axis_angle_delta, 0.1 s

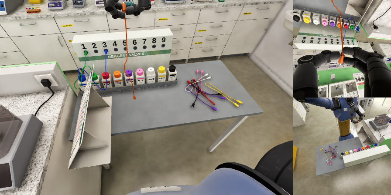R 652 -81 1332, 60 22 -77, -13 97 19, 5, tips 0 -15 159, 15 10 161, -15 14 161. Base. Camera 130 -24 1509, 62 -16 -77, -25 -97 0

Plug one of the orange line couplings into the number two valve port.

position: 0.0 0.6 0.0; rotation: 0.75 -0.28 0.61 0.2; gripper: 0.0; thumb: 0.0 0.9 -0.5; index: 0.0 -0.8 -0.4; middle: 0.0 -0.8 -0.4
base: 0.0 0.0 0.0
